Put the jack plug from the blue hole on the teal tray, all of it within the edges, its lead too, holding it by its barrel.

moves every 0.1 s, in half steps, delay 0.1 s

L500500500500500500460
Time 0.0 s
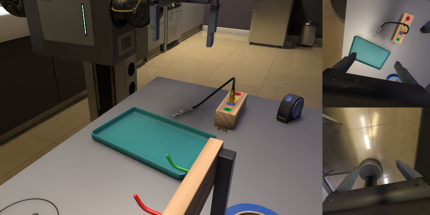C528 R322538416500600500407500538110e320467480 L513538398499600500593501463110e546462453

L507504505502506495460
L521508512503518488460
L537524522506534475500
L551542529510552462500
L559556530518562454500
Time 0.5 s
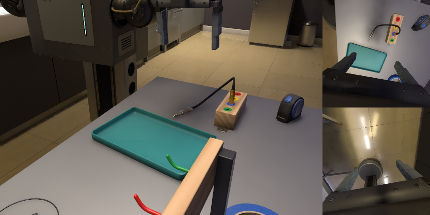C528 R322538416500600500407500538110e320467480 L519541401512599502584491447110e543460453

L557560526524562453460
L550564520529560455460
L548566517535558457460
L545564514537554458462
L541562511539548461500
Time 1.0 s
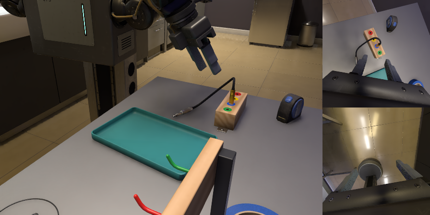C528 R322538416500600500407500538110e320467480 L533558407553584507537484409043e530459438

L530548508532536469500e444546403
L520532504524524480500e467542432
L510516502513512489500e484526463
L504506503
hold
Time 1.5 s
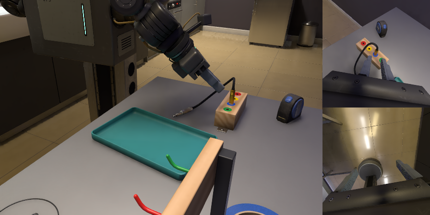C528 R322538416500600500407500538110e320467480 L539567408571570509512500401027e518468417

hold
hold
L517514503
L533528504
L540536505
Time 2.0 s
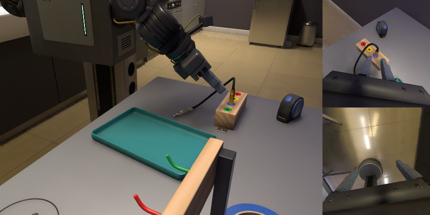C528 R322538416500600500407500538110e320467480 L541569409571569509512500401027e519469416

L538536506e521524488
L529528506e506514490
L520518504e499508494
L507508501
hold
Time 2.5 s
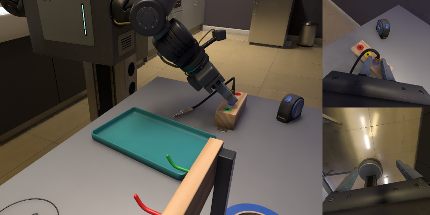C528 R322538416500600500407500538110e320467480 L549576410571569509512500401027e524474413

hold
L500500500500500500473
hold
hold
hold
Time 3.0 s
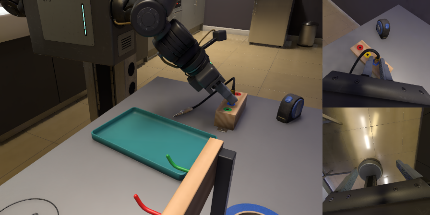C528 R322538416500600500407500538110e320467480 L549577410571570509512500401012e524475413

hold
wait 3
L500494500
L500486500
L500474500
L501464502
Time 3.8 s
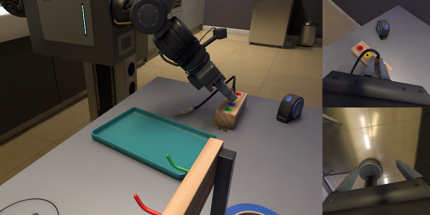C528 R322538416500600500407500538110e320467480 L549575410571570509512500401011e524474414

L501454502
L500444500
L497436499503500505500
L489430496506502513500
L477424489510504526500
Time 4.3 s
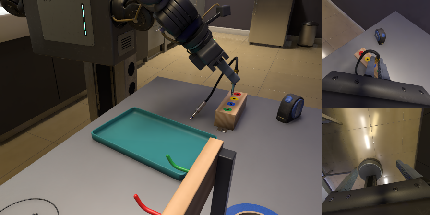C528 R322538416500600500407500538110e320467480 L548561410569572509512502401011e525464425

L463424478514506538500
L446436462517508549500
L435454447519510553500
L429474436515510555500
L429488430513512556500
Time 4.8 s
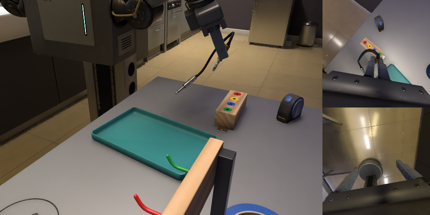C528 R322538416500600500407500538110e320467480 L535545401538591517501518402011e530456442

L430498427510512557500
L431506426508512558500
L433512426505514557500
L433516426504514558500
L436520427501512557500
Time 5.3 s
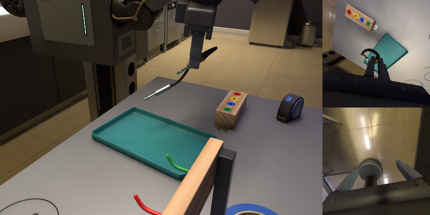C528 R322538416500600500407500538110e320467480 L517545381491597523478520404011e531463431

L440522431497510555500
L451522439497508548500
L457518447496506542500
L467516458496504533500
L474514468497502526500
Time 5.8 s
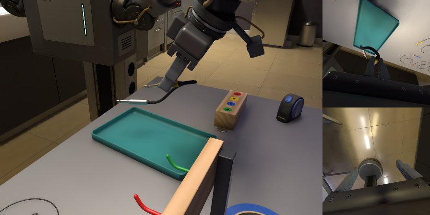C528 R322538416500600500407500538110e320467480 L504549365453585524464506407011e536478419

L482512480498502519500
L488508488498500510500
L494502496500500504500
hold
L500500500500500500500
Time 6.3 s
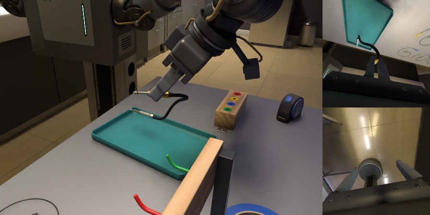C528 R322538416500600500407500538110e320467480 L500551361444579523462500407011e539485415

hold
hold
hold
hold
hold
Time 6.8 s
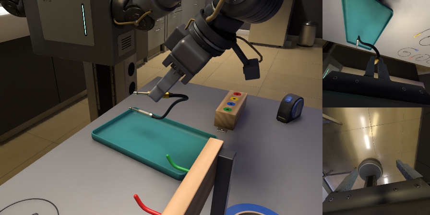C528 R322538416500600500407500538110e320467480 L500551361444579523462500407011e539485415

hold
hold
hold
hold
hold
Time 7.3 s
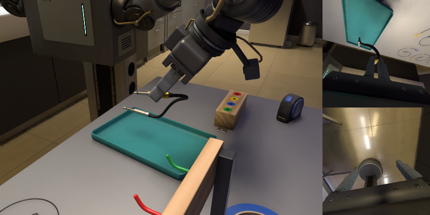C528 R322538416500600500407500538110e320467480 L500551361444579523462500407011e539485415

hold
hold
hold
hold
hold
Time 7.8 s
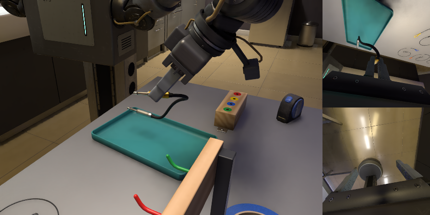C528 R322538416500600500407500538110e320467480 L500551361444579523462500407011e539485415

L501508502
L503518505
L511534514
L520546524
L525558528
L522566527
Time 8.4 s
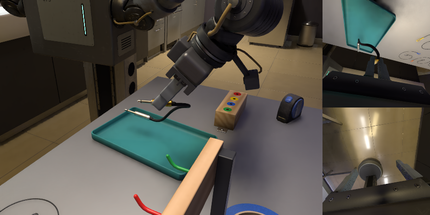C528 R322538416500600500407500538110e320467480 L502558364444579523462500407011e544488417

L518574523
L513578518
L508574512
L505570506
L504558503
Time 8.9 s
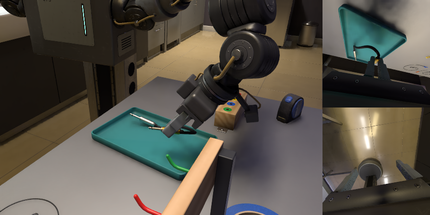C528 R322538416500600500407500538110e320467480 L506577369444579523462500407011e552499418

L501546502
L501530502
L501518502
L500508500
hold
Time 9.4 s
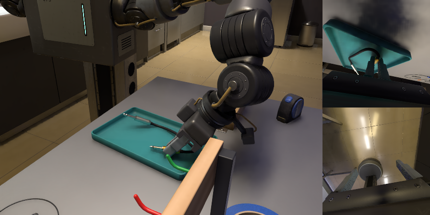C528 R322538416500600500407500538110e320467480 L507588369444579523462500407011e553505416

hold
hold
hold
L500500500500500500512
hold
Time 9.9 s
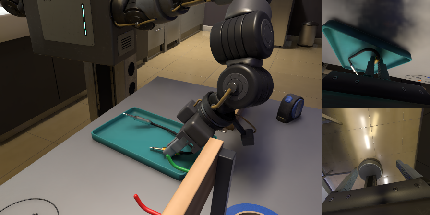C528 R322538416500600500407500538110e320467480 L507588369444579523462500407011e553505416

hold
hold
L500496500
L504488500
L510476497
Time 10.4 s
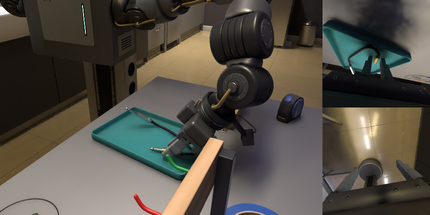C528 R322538416500600500407500538110e320467480 L507588369444579523462500407023e553505416

L517456494
L524436491500500500521
L532416487
L533408486500500500540
L532414487500500500531
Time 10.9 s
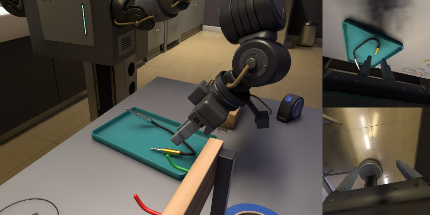C528 R322538416500600500407500538110e320467480 L512575367444579523463500407035e551497418

L526430490
L514460493
hold
L500500500
hold
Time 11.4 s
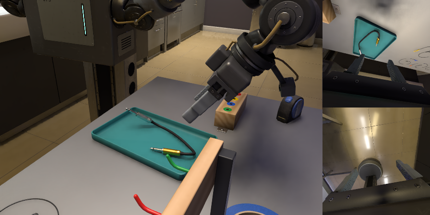C528 R322538416500600500407500538110e320467480 L517560365443579522463499407066e545488418

hold
hold
hold
hold
hold
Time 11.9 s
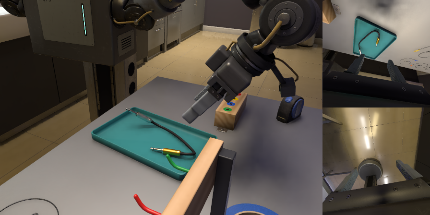C528 R322538416500600500407500538110e320467480 L517560365443579522463500407066e545488418

hold
hold
hold
hold
hold
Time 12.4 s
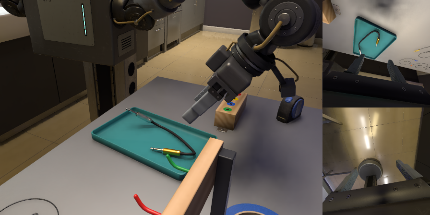C528 R322538416500600500407500538110e320467480 L517560365443579522463500407066e545488418

done
